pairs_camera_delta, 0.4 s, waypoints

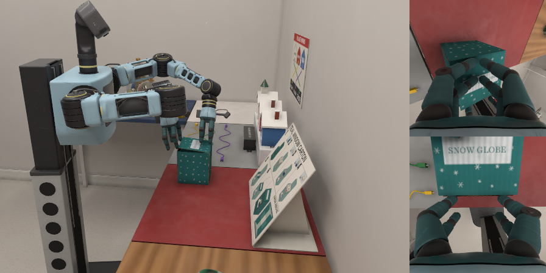R -124 24 1421, 18 93 32, -10 34 -93, 67, tips 18 -42 131, 19 42 131, -19 42 131, -19 -42 131. L 4 14 1429, -10 98 -17, -6 -17 -98, 4, tips 19 11 131, 19 -9 131, -19 -6 129, -19 10 131. Base. Camera 1466, 2 -94 -34

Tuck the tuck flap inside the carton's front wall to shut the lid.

R: position x=+0 y=-1 z=+0 rotation rx=+0.0 ry=+0.2 rz=-0.2 grip=-1 thumb thumb_x=+0 thumb_y=-1 thumb_z=+0 index index_x=+0 index_y=+0 index_z=+1 middle middle_x=+0 middle_y=+0 middle_z=+0 ring ring_x=+0 ring_y=+0 ring_z=+0 | L: position x=-2 y=+4 z=+2 rotation rx=-0.7 ry=+2.0 rz=-5.6 grip=+14 thumb thumb_x=+0 thumb_y=+0 thumb_z=+0 index index_x=+0 index_y=-14 index_z=+4 middle middle_x=+0 middle_y=-8 middle_z=+3 ring ring_x=+0 ring_y=+0 ring_z=-1 | base forward=+0 left=+0 turn_left=+0.0
